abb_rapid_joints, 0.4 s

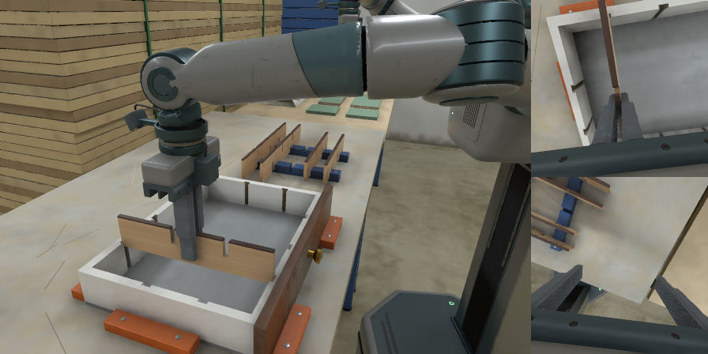R joints 132 63 -103 128 -60 98 -116, 411 -321 243, 0 0 -100, 0 -100 0, 128. L joints 109 47 -122 61 -70 82 -6, 711 508 84, -1 0 -100, -27 -96 0, 8. Torso joints 659. Base. Camera 562 974 426, 7 -91 -42, -100 -9 1
T_ROB_R: MoveAbsJ [132.1,63.3,-102.8,127.6,-60.0,98.5,-115.5], vmax, fine, tool0;
T_ROB_R: g_MoveTo 128.0;
T_ROB_L: MoveAbsJ [109.5,46.6,-122.0,61.0,-69.7,81.7,-6.3], vmax, fine, tool0;
T_ROB_L: g_MoveTo 7.6;
Set_torso [659.2];
Set_base [0.0,0.0,0.0];

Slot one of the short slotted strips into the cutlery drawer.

T_ROB_L: MoveAbsJ [107.1,46.8,-121.9,61.6,-70.3,79.2,-5.9], vmax, fine, tool0;
T_ROB_L: g_MoveTo 0.0;
Set_base [0.0,-0.1,0.0];
